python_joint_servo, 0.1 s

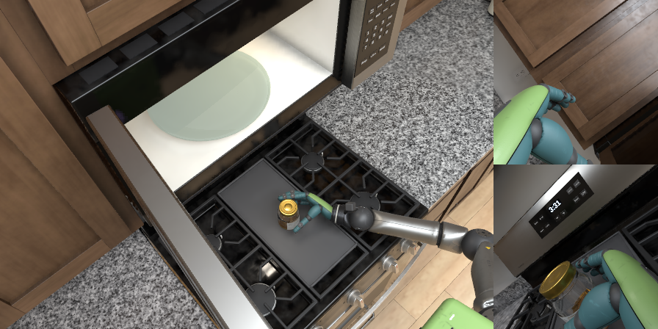R joints 44 43 -60 92 -140 -1 -83, 642 -77 92, 21 97 -16, 98 -19 11, 96, tips 15 -12 123, 21 104 125, 4 106 126, -12 107 122, -27 101 104. L joints 27 58 65 142 69 -89 109, 296 417 544, 84 -52 17, -49 -86 -15, 96, tips 15 12 123, 21 -106 124, 4 -106 125, -13 -107 122, -28 -104 102. Camera 115 267 1328, 51 -22 -83, -52 -85 -9
right.servo_j([0.759, 0.748, -1.051, 1.599, -2.443, -0.009, -1.446])
right.gripper.move(0.096)
right.move_thumb(0.015, -0.012, 0.123)
right.move_index(0.021, 0.104, 0.125)
right.move_middle(0.004, 0.106, 0.126)
right.move_ring(-0.012, 0.107, 0.122)
right.move_little(-0.027, 0.101, 0.104)
left.servo_j([0.464, 1.009, 1.128, 2.472, 1.205, -1.555, 1.902])
left.gripper.move(0.096)
left.move_thumb(0.015, 0.012, 0.123)
left.move_index(0.021, -0.106, 0.124)
left.move_middle(0.004, -0.106, 0.125)
left.move_ring(-0.013, -0.107, 0.122)
left.move_little(-0.028, -0.104, 0.102)

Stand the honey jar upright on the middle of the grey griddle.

right.servo_j([0.760, 0.759, -1.055, 1.603, -2.440, -0.015, -1.444])
right.move_index(0.021, 0.106, 0.125)
right.move_middle(0.004, 0.107, 0.126)
right.move_ring(-0.012, 0.106, 0.122)
right.move_little(-0.027, 0.104, 0.102)
